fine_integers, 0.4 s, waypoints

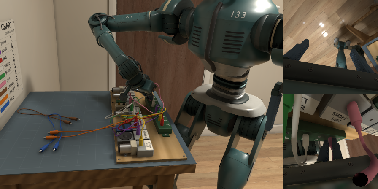R 145 -244 55, -70 -9 -71, 13 -99 0, 10. L 380 334 227, 0 0 -100, 0 -100 0, 110. Base. Camera 862 368 444, -68 -63 -37, -69 72 5
14518,-24437,5531,28541,1944,-11734,1001,37953,33360,22728,31412,6,-1,11000,0,0,0

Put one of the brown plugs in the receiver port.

14720,-24385,5747,28533,1904,-11664,2501,37945,33286,22740,31411,5,-3,11000,-35,13,-6
